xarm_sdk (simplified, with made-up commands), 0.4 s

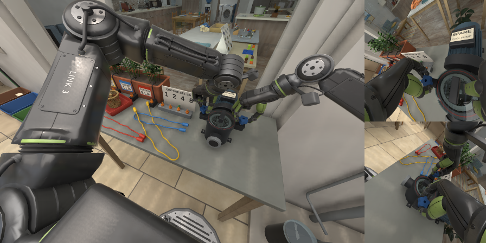R 496 -49 151, 0 -1 -100, -6 100 -1, 28, tips 15 25 124, 24 67 125, 6 68 125, -10 40 63, -21 39 57. L 497 106 153, -1 0 -100, -75 -66 1, 27, tips 16 -26 124, 23 -67 125, 6 -69 125, -10 -40 63, -21 -39 57. Base. Head 24 46. Camera 97 31 482, 63 28 -72, 41 -91 0
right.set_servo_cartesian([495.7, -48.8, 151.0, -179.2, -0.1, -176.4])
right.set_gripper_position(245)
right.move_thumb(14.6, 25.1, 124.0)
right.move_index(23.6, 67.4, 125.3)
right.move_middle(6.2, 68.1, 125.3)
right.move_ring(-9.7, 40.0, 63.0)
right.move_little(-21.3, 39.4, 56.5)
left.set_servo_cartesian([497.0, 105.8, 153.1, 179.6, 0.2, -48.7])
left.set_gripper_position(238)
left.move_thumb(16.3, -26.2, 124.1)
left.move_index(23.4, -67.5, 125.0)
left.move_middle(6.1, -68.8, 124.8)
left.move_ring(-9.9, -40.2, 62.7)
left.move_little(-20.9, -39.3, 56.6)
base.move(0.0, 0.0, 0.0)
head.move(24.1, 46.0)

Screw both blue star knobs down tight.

right.set_servo_cartesian([495.8, -46.7, 152.0, -180.0, 0.0, -219.4])
right.set_gripper_position(109)
right.move_thumb(17.6, 53.0, 115.0)
right.move_index(21.9, 52.5, 121.3)
right.move_middle(5.5, 52.1, 119.3)
right.move_ring(-9.7, 40.0, 59.0)
right.move_little(-20.5, 40.0, 53.8)
left.set_servo_cartesian([497.6, 107.1, 154.6, 179.9, -0.4, -91.8])
left.set_gripper_position(108)
left.move_thumb(17.4, -53.2, 115.1)
left.move_index(21.6, -54.1, 121.1)
left.move_middle(6.0, -54.9, 119.8)
left.move_ring(-9.8, -40.2, 58.9)
left.move_little(-20.6, -39.6, 53.7)
base.move(0.1, 0.1, 0.0)
